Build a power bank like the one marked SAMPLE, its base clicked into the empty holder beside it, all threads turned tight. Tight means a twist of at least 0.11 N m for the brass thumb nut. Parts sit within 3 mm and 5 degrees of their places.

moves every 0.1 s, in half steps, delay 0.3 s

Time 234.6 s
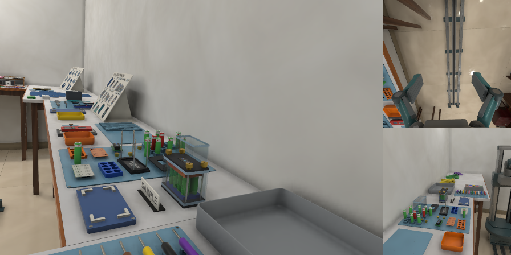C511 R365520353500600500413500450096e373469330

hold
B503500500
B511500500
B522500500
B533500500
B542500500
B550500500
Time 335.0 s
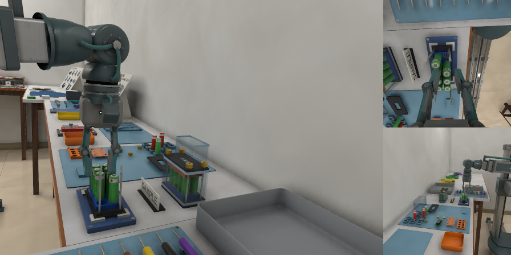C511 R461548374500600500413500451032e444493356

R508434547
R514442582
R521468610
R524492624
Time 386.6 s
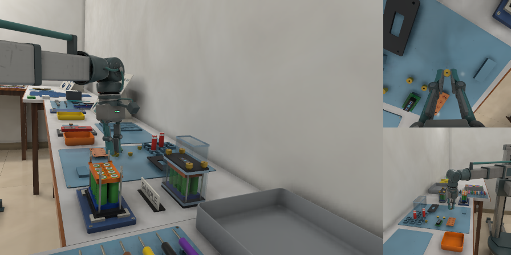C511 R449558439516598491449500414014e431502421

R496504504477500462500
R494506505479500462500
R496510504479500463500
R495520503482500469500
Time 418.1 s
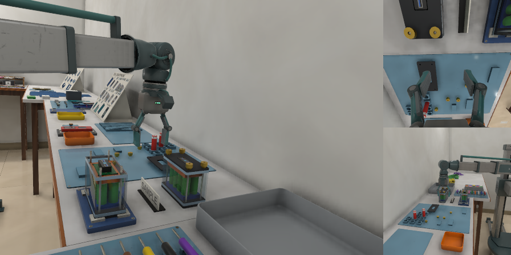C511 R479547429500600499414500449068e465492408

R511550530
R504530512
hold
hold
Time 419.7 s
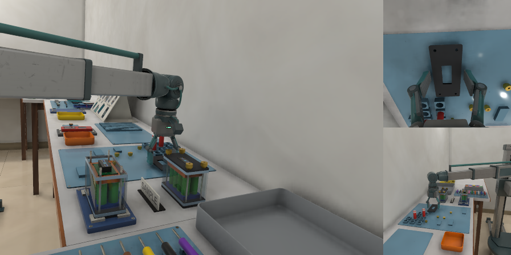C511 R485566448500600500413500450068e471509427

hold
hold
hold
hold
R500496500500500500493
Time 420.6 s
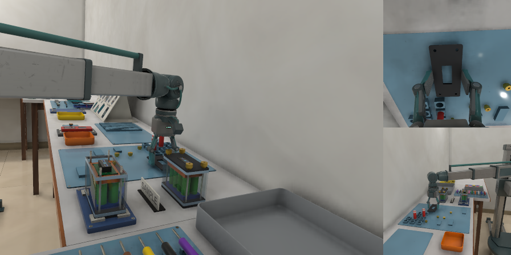C511 R485566448500600500413500450057e471509427

R477408431
R469424411
R465446394
R464462388
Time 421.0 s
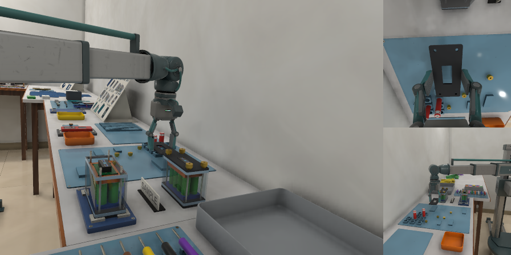C511 R483551443500600500413500450057e470497424

R463470385498498501500
R460474384
R460474384
R461476381500498500500
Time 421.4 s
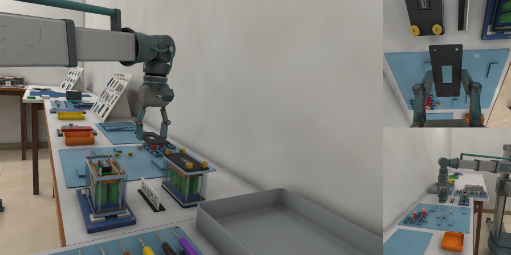C511 R477542425500600500413500450057e464488407

R461478381
R461480381
R460488384
R462502392
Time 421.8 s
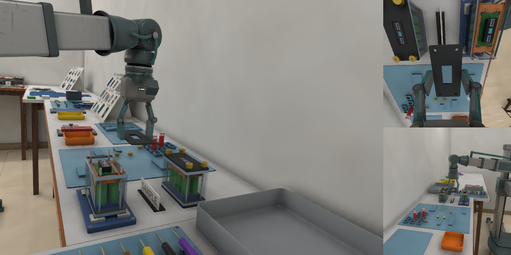C511 R470537404500600500414500449057e456484387

R472522418
R483536448
R493532477
hold
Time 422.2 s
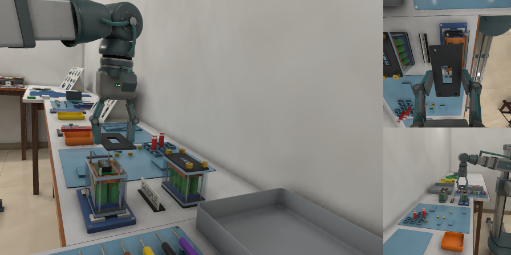C511 R463536384500600501414500449057e448483367

hold
hold
R501504497501502497500
R501508493503504496500
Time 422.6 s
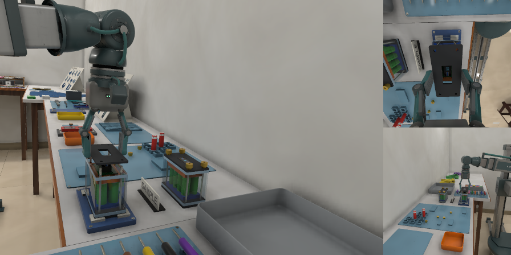C511 R462540379500600500414500449057e446487360

R501514493
R501516497
R502518499
R500518500
R500516500
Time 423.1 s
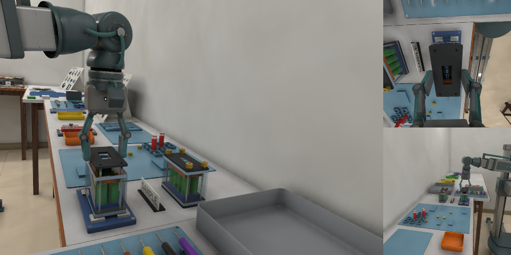C511 R462542378501600501413502450057e445488359

R500514500
hold
R500504500
hold
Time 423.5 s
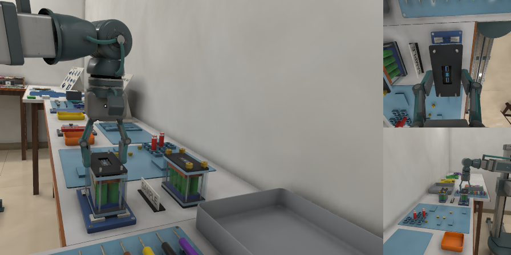C511 R462545378501600501413502450057e445491359

hold
R500502500500500500510
R500502500500500500509
hold
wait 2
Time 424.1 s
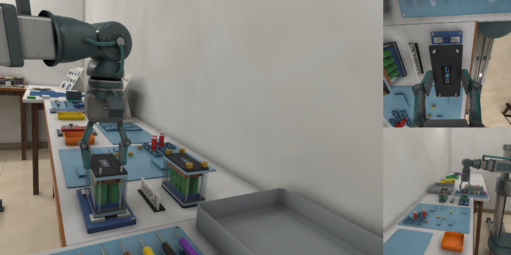C511 R462546378501600501413502450057e445492359

hold
R499484503
R500456504
R496440522500492500500
R488442553500480500500
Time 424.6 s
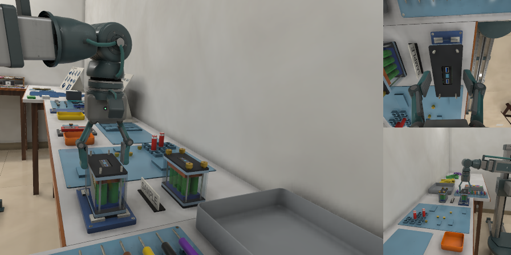C511 R462546378501600501413502450066e445492359

R483464578498468501500
R481492588498460501500
R484512584500458500500
R484524580500456500500
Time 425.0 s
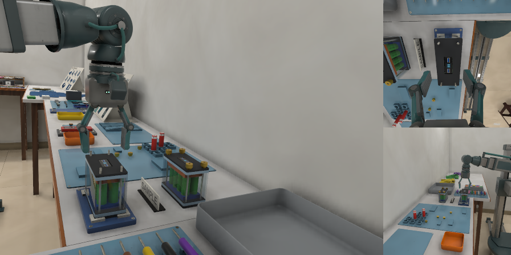C511 R461537382502600501416502446066e445485362

R485526577501456502500
R485528572501458502500
R485528572501458502500
R486528570500458500500
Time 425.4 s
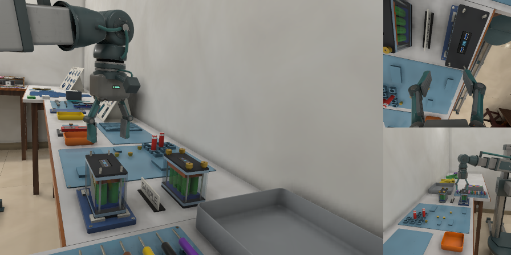C511 R458538397501600501432501427066e443485376

R485528572500456500500
R485528572500456500500
R484530575500458500500
R485534577500458500500
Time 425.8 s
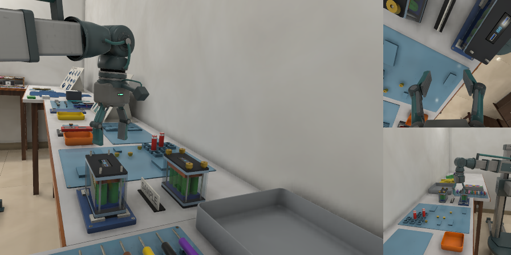C511 R456543410500600501453501412066e442489388

R483542582500458500500
R483552587500460500500
R483560578500466500500
R487560555500478500500
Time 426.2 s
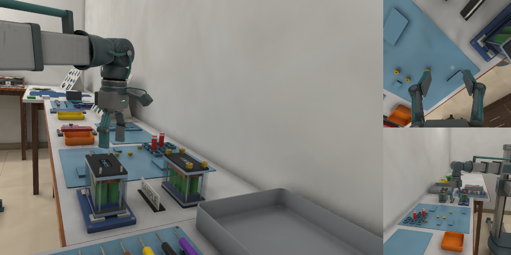C511 R453548423500600500478500402066e441493401

R493548530500488500500
R497528513
R500510504
hold
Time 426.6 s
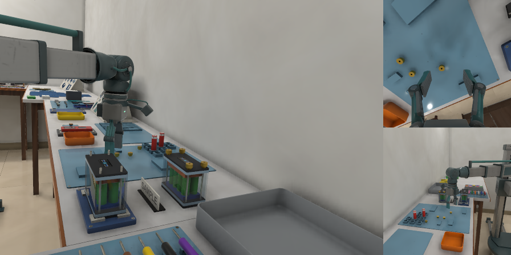C511 R450558437500600500499500400066e439501414

hold
hold
hold
hold
